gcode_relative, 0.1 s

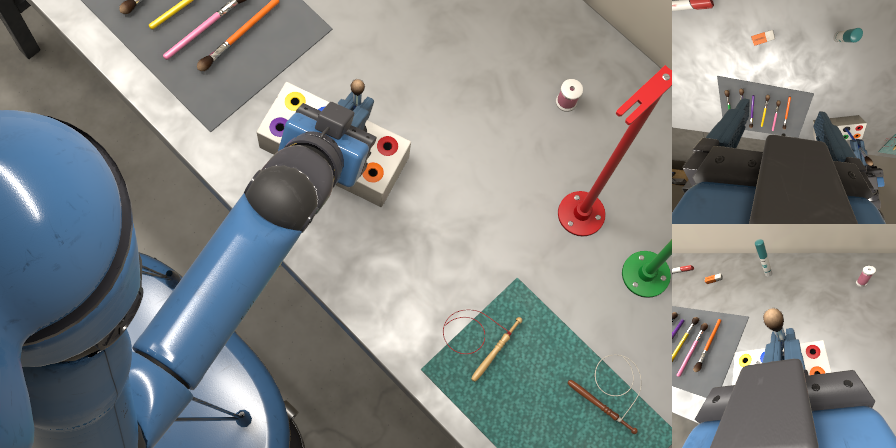R 474 -95 122, 77 28 -57, 34 -94 0, 8. L 616 166 250, 0 0 -100, 0 -100 0, 94. Camera 84 -489 1357, 21 23 -95, 73 -68 -1

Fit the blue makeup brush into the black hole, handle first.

T1 G91 G1 X0.3 Y0.1 Z-8.2 A0.0 B0.0 C0.0 S0.0
